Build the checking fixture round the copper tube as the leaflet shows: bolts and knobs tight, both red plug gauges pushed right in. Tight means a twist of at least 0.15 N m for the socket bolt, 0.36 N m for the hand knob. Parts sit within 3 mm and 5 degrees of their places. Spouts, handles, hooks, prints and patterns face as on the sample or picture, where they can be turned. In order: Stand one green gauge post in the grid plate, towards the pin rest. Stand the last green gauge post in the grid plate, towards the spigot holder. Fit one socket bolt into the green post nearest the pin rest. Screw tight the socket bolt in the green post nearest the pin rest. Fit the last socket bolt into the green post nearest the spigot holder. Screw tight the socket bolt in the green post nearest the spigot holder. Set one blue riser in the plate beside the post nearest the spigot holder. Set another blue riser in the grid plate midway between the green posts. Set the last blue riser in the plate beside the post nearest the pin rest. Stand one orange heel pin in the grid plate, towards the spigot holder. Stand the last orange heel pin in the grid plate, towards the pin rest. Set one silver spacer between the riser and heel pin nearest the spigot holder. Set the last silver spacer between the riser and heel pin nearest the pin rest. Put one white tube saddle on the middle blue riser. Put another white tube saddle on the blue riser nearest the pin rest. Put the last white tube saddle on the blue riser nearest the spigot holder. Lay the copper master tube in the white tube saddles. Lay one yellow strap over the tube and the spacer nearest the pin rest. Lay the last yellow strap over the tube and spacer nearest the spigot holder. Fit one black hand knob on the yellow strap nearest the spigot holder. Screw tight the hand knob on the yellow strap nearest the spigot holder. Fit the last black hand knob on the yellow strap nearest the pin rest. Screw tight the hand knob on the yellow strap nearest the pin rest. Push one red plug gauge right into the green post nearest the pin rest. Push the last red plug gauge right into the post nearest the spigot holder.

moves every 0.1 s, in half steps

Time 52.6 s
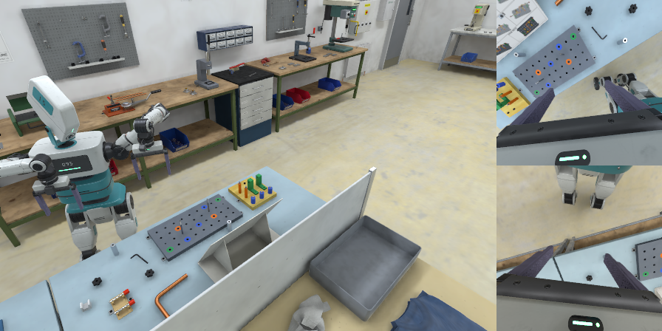C534 R283722492500600500596500527128e209663483 L382699527500600500404500472128e378648600

L500500500500500500460
L497506511500490500460
L490514532500474500460
L484522554500456500500
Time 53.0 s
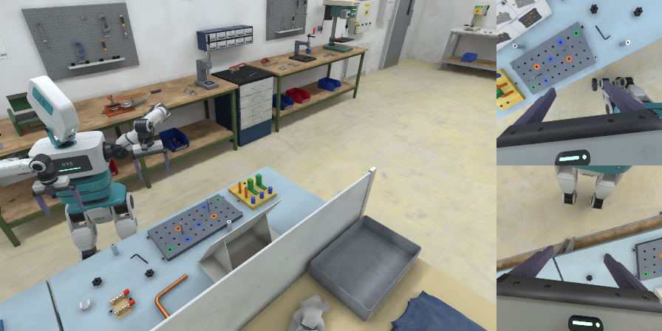C534 R283722492500600500596500527128e209663483 L381700530500600500407500464120e378649604

L480530574500440500460
L477534586500430500460e485532584
L474536589501428502462e469524588
L474536591502426501500e451512589
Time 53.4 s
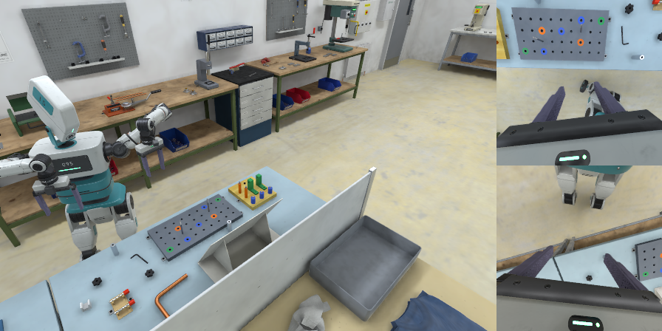C534 R283722492500600500596500527128e209663483 L375709550500600499441499419063e375656622

L474536591502426501500e434504588
L480542583502426501500e434510581
L491552571502426501500e454530565
L513570546502430499500e483542542
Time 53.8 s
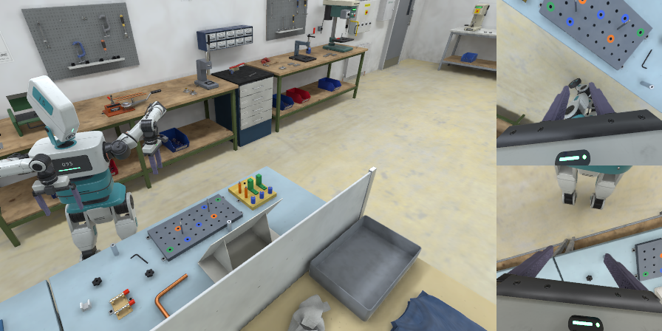C534 R283722492500600500596500527128e209663483 L372717566500600499487499401050e362660640

L534586515500434500500e500524515
L544592496501440502500e510500493
L545586491502448499500e517490480
L537568491501462498500
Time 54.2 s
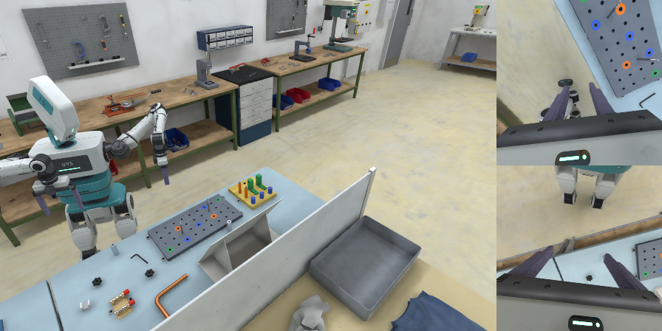C534 R283722492500600500596500527128e209663483 L381739567499600500536500407050e364663640

L525544493499474498500
L513522496499486498500
L506506498
L502500499500500500500
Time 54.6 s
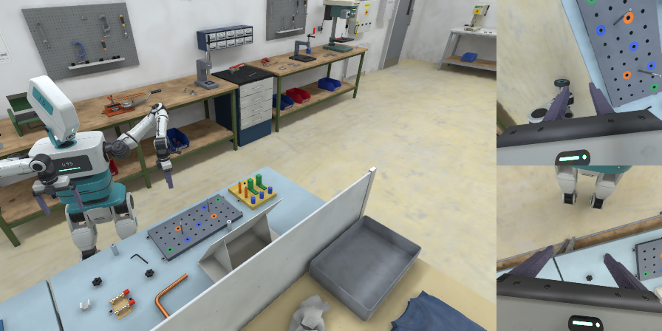C534 R283722492500600500596500527128e209663483 L384743566500600500544500410050e366662638

hold
L500500500
B500500502
B500500506
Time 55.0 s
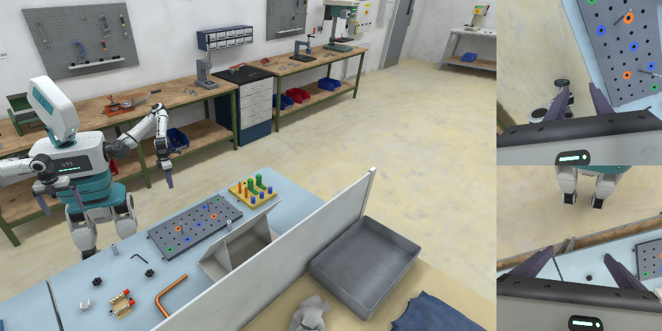C534 R283722492500600500596500528128e209663482 L384743566500600500544500410050e366662638

B500500512
B500500519
B500500525
L501500502 B500500530
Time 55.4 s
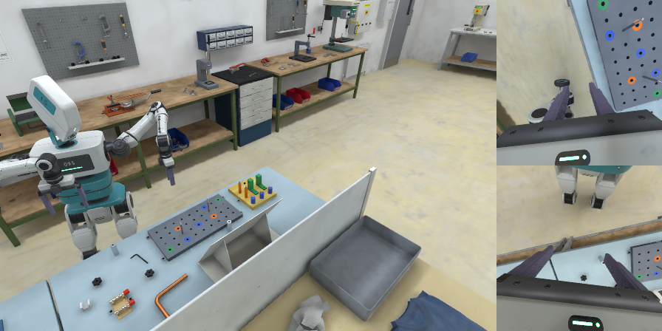C534 R289722494500600500594500534128e214663480 L385743574500600500550500413050e363662644

B500500536
B500500542
R502500501 B500500547
B500500552
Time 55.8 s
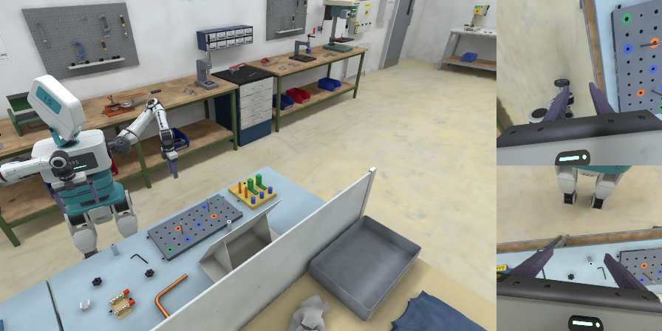C534 R300722499500600500589500546128e228663476 L385743592500600500561500421050e354662657

B500500557
L501500502 B500500562
B500500565
B500500569
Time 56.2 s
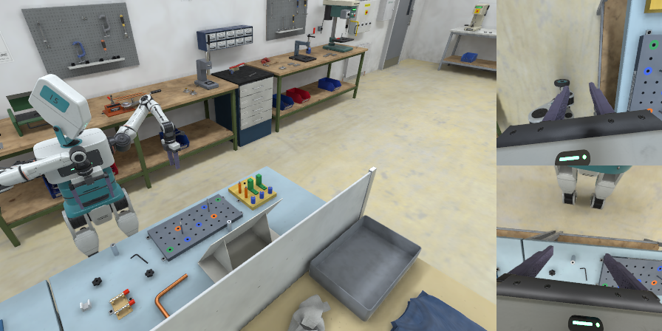C534 R316722509500600500578500562128e248663472 L380743616500600500575500434050e338662673

B500500572
B500500576
L498500501 B500500578
B500500580
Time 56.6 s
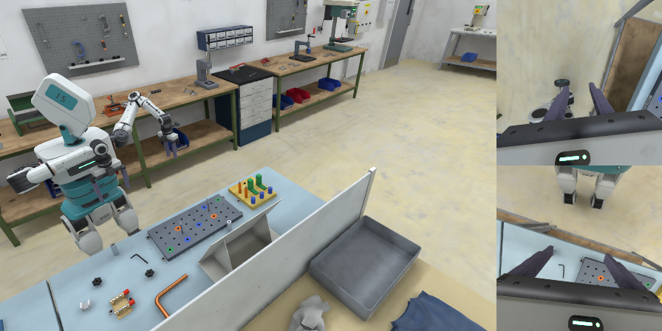C534 R331722525500600500561500579128e273663473 L369743644500600500588500453050e315662690

B500500582
B500500583
B500500583
B500500584
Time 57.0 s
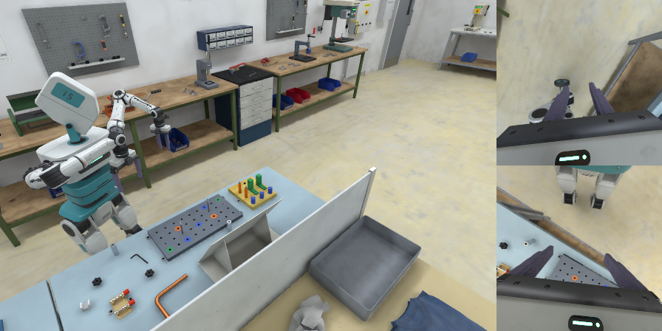C534 R343722545500600500539500592128e300663480 L349743670500600500597500477050e286662701

B500500584
B500500583
B500500582
B500500581
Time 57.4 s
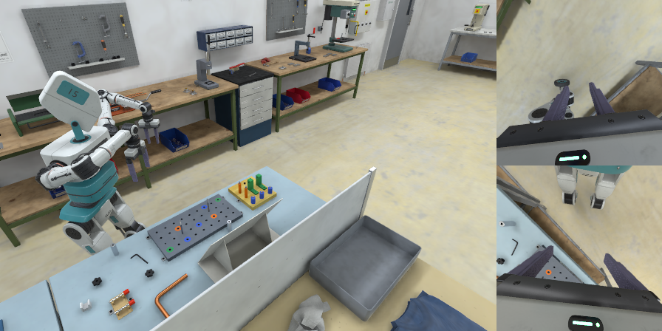C534 R349722568500600500515500599128e325663495 L324743691500600500600500503050e254662704

B500500579
B500500576
B500500573
B500500570
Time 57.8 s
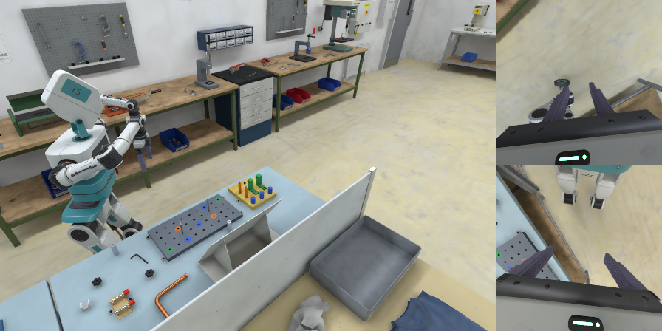C534 R350722590500600500492500600128e343663513 L297743703500600500597500526050e226662700

B500500567
B500500563
B500500559
B500500554
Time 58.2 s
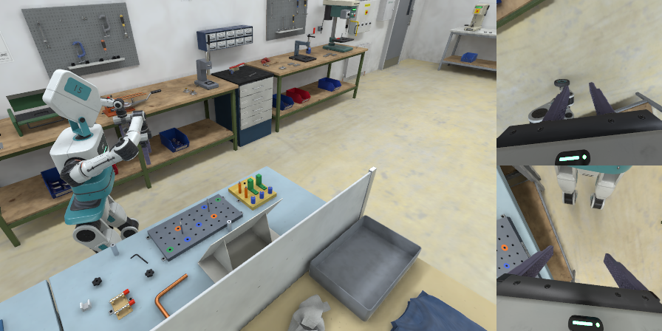C534 R347722607500600500473500596128e355663531 L273743708500600500590500543050e203662691

L502500499 B500500549
B500500543
B500500538
B500500533
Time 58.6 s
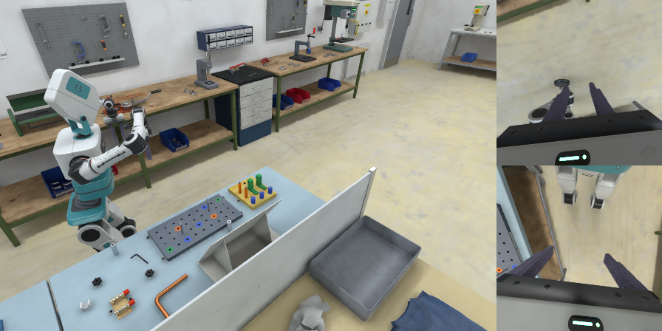C534 R343722619500600500461500592128e361663545 L257743709500600500584500555050e189662683

B500500527
B500500521
R501500498 B500500515
L502500501 B500500508
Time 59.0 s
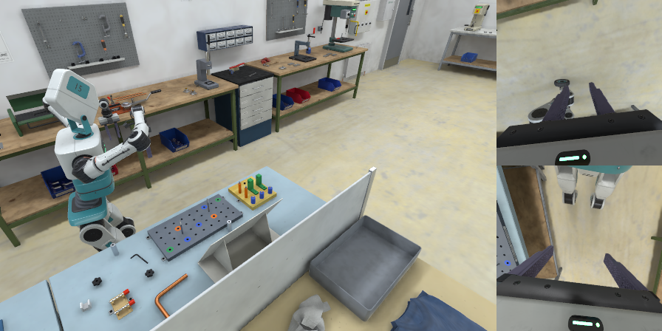C534 R340722623500600500455500589128e363663552 L249743709500600500580500560050e182662678

hold
B504500500
B511500500
B518500500
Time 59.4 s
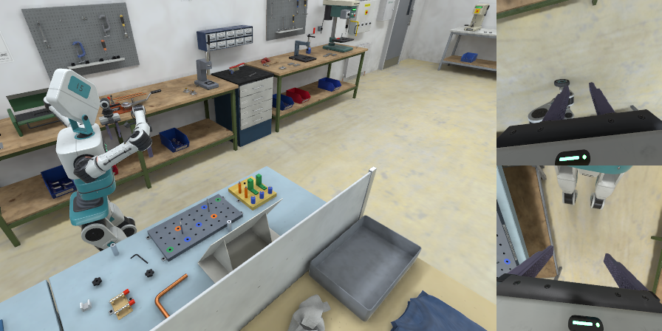C534 R343722625500600500455500589128e365663553 L252743710500600500580500560050e184662679

B525500500
B531500500
B536500500
B542500500
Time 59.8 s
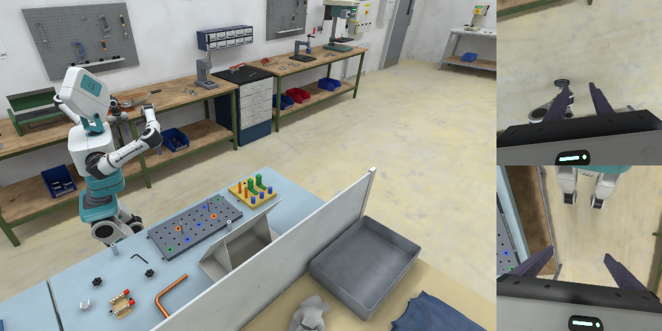C534 R354722630500600500455500589128e377663559 L263743716500600500580500560050e195662685

B547500500
B552500500
B557500500
B561500500
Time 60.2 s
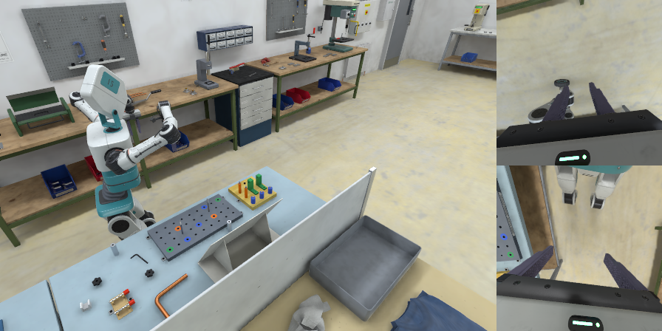C534 R374722640500600500455500589128e397663569 L283743726500600500580500560050e216662695

B564500500
B566500499
B568500499
B570500500
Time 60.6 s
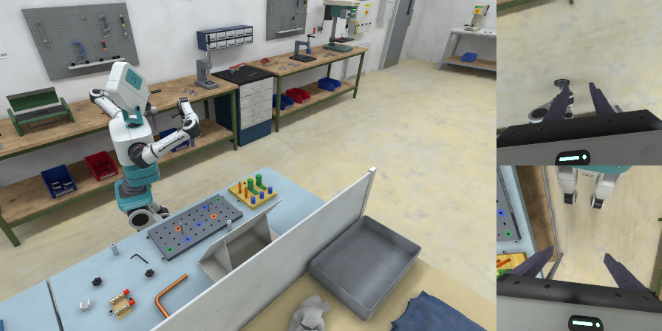C534 R404722655500600500455500589128e423663582 L313743741500600500580500559050e242662709

B572500500
B572500500
B571500500
B570500500
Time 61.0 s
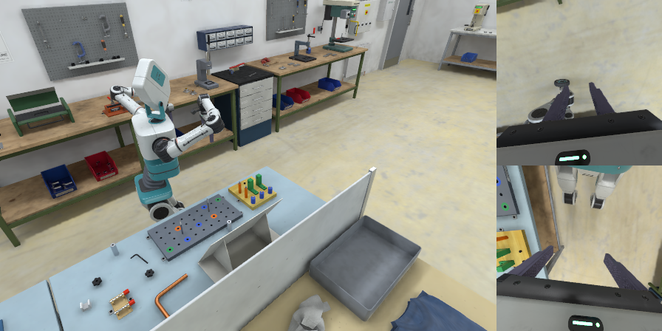C534 R432722669500600500455500589128e452663596 L341743755500600500580500559050e270662723

B569500499
B567500499
B565500500
B561500500
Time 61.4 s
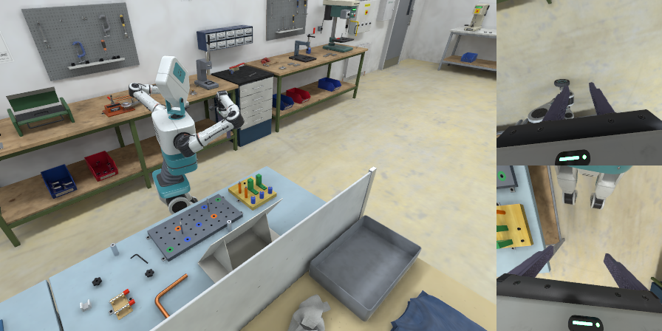C534 R459722682500600500455500590128e478663610 L368743768500600500580500559050e297662736

B557500500
B552500500
B548500500
B543500500
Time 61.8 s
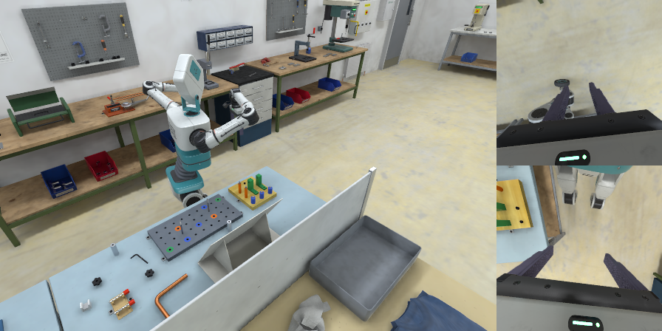C534 R479722692500600500456500590128e499663620 L388743778500600500581500559050e318662747

B537500500
B531500500
B525500500
B518500500
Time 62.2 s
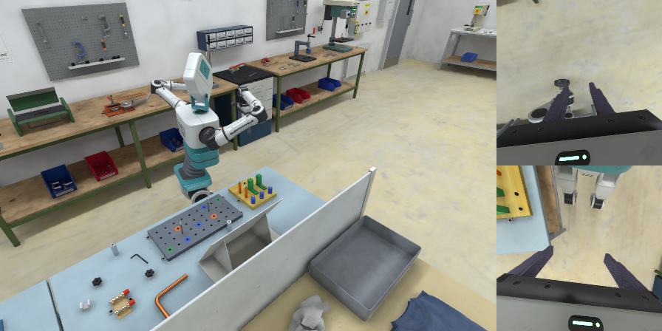C534 R490722698500600500455500590128e512663626 L399743784500600500581500559050e331662753

B512500499
hold
B501500497
B500500490
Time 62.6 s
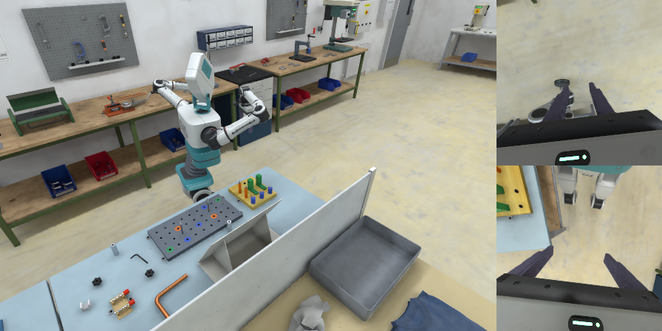C534 R492722698500600500456500590128e515663627 L402743785500600500581500559050e334662755

B500500480
L502500499 B500500471
B500500463
L502500499 B500500456
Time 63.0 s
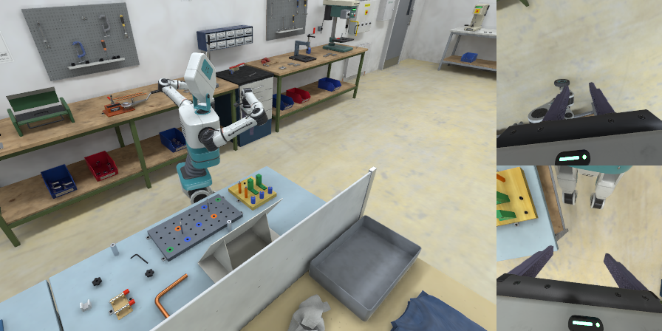C534 R496722690500600500465500594128e512663619 L415743785500600500586500551050e343662761

R501500498 L502500499 B500500448
B501500442
B501500436
L502500499 B500500431
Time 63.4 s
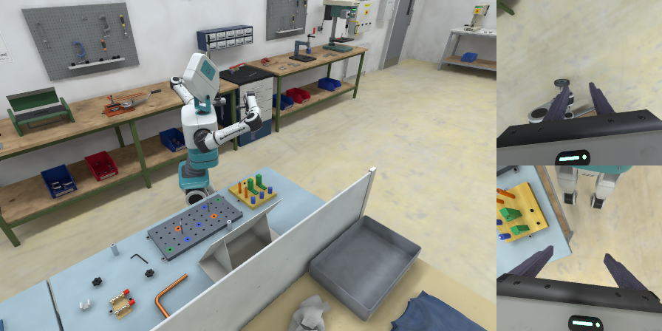C534 R501722673500600500483500599128e504663601 L439743782500600500594500534050e362662771

B499500426
B500500423
B500500421
B500500420
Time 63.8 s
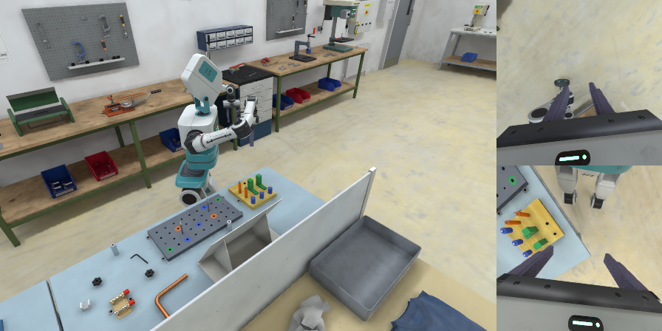C534 R502722651500600500507500600128e488663580 L467743771500600500599500511050e390662779

B500500420
B500500420
B500500422
B500500425
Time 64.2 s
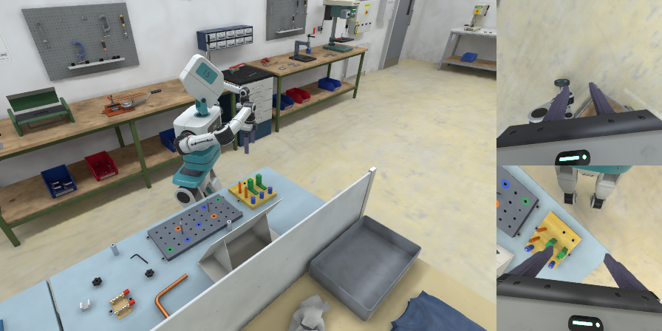C534 R497722629500600500531500595128e467663563 L493743753500600500599500486050e420662780

B500500429
B500500433
B500500438
B500500444
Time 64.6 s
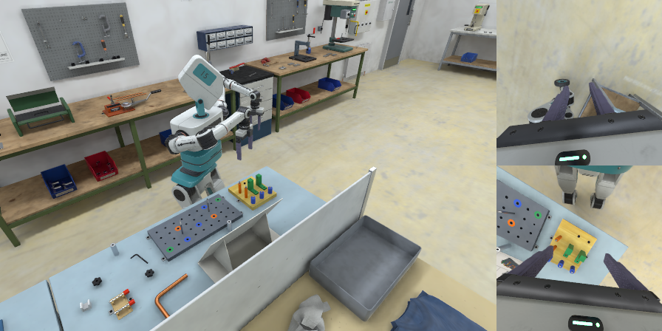C534 R491722613500600500547500588128e446663553 L509743737500600500595500469050e445662775

B500500451
B500500459
L499500502 B500500467
R501500502 B500500476
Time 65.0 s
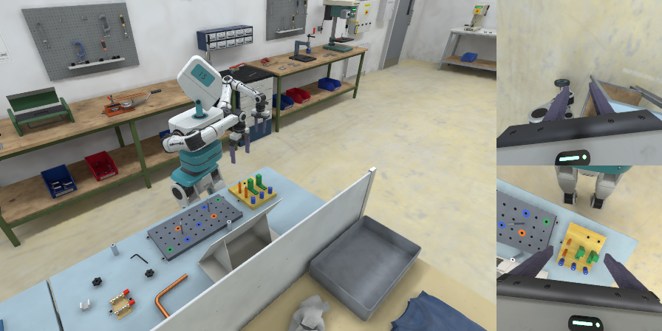C534 R484722603500600500558500581128e432663549 L518743723500600500590500457050e460662769

B500500484
hold
hold
hold
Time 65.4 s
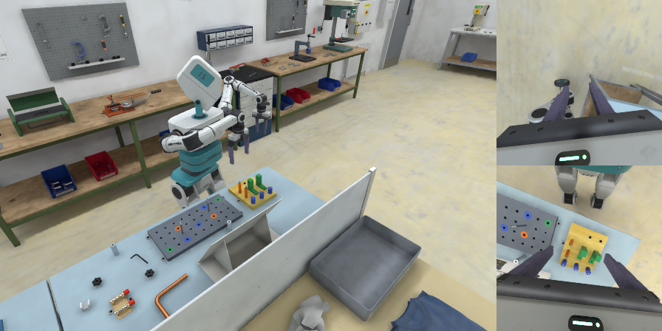C534 R483722601500600500561500580128e429663549 L520743720500600500589500454050e463662768

hold
hold
R508516498500502500460
R516536497500506500460
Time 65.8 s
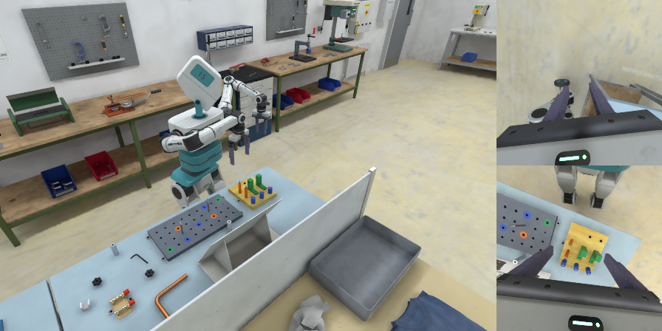C534 R484724601500600500562500579128e430664549 L520743720500600500589500454050e463662768

R526560497500512500460
R534576494500514500500
R540586493500516500460
R541588492499516498460
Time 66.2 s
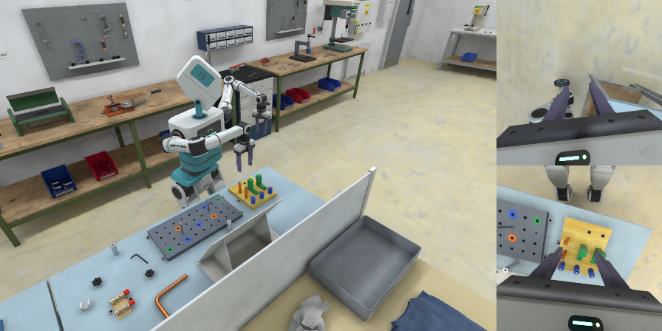C534 R490739600499600500569501572082e435672550 L520743720500600500589500454050e463662768

R538582493499514498468
R532570495499512498500
R522550498499510498500
R514528498e508508506
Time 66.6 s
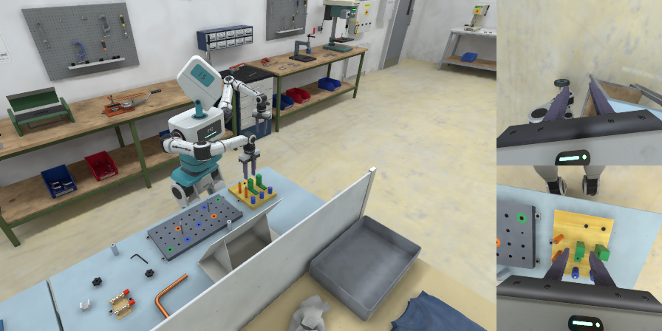C534 R498755599500600500576500565050e439680552 L520743720500600500589500454050e463662768

R506512498500502500500
R502502499
hold
hold
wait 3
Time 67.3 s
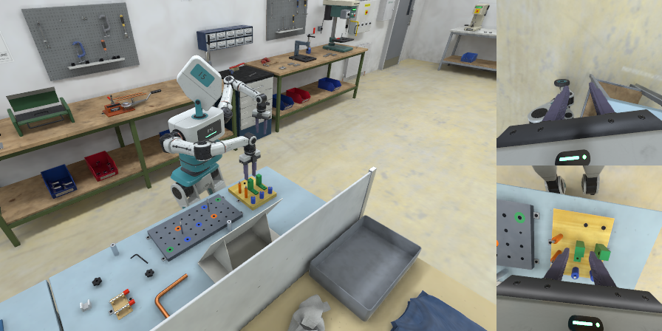C534 R498756598500600500576500565050e440680552 L520743720500600500589500454050e463662768

R502518499500502500500
R504536499
R502546499502502499500
R500546500
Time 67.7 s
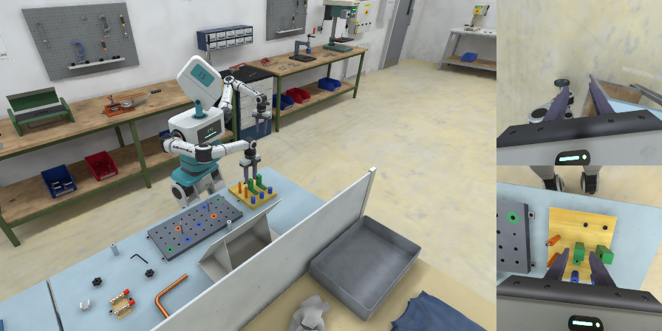C534 R499762598500600500577500564050e441683552 L520743720500600500589500454050e463662768

R499540498
R500530500499500498460
R501516502499500498460
R500506500500500500460
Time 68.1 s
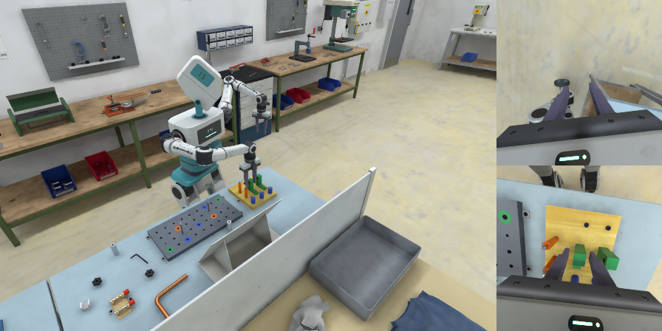C534 R499769598501600500577499564050e441687551 L520743720500600500589500454050e463662768

hold
R500500500500500500464
hold
hold
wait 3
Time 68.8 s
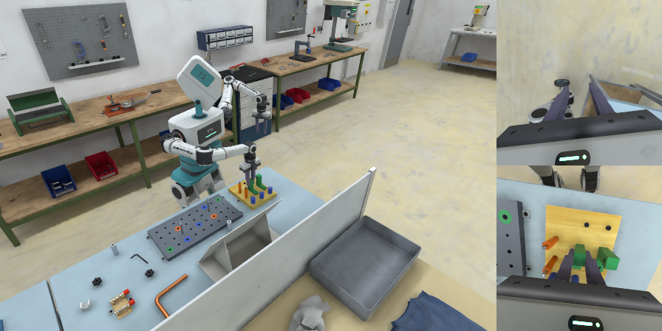C534 R499769598500600500577500564026e441687552 L520743720500600500589500454050e463662768

R500474500
R498444499500502500500
R489410491500508500500
R477392478500516500500
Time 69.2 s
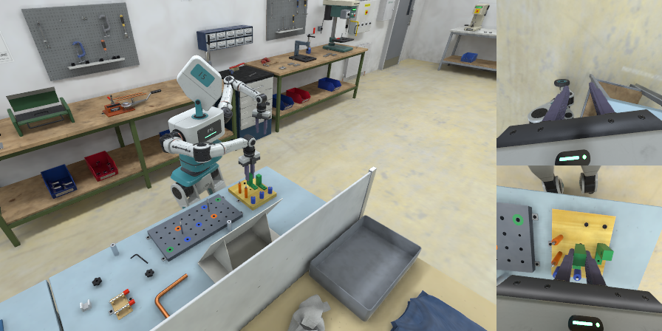C534 R497755597501600500580499560026e439681550 L520743720500600500589500454050e463662768

R456400456500532500500e447440467
R437422439501546502500
R422450425501558502500
R414474417501564502500
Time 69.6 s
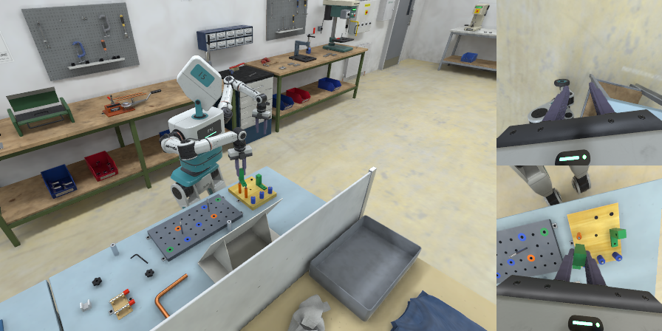C534 R482740583501600500596499527026e423671541 L520743720500600500589500454050e463662768

R410494411501566502500
R408506412501566502500e389500453
R409516414501566502500e385510460
R411522413499566502500e387518470
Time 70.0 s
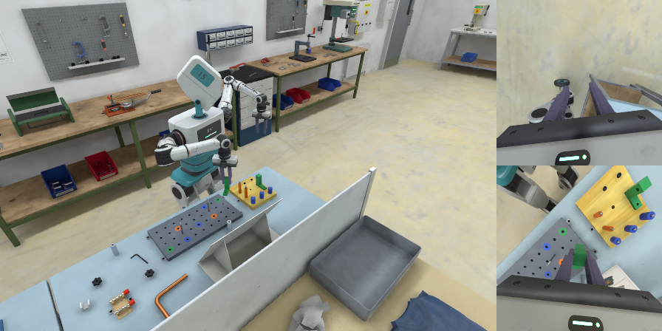C534 R465741566501600501599499484026e398672530 L520743720500600500589500454050e463662768

R411526413499566502500e386526479
R413524415500566500500e384530488
R411524415500566500500
R411526415499564502500
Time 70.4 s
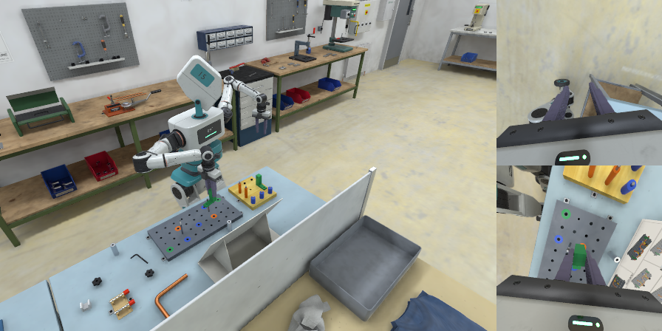C534 R443747545501600501574500433026e372679527 L520743720500600500589500454050e463662768

R414528417499564502500
R419532421499560502500
R440538442501544502500
R465538464500526500500
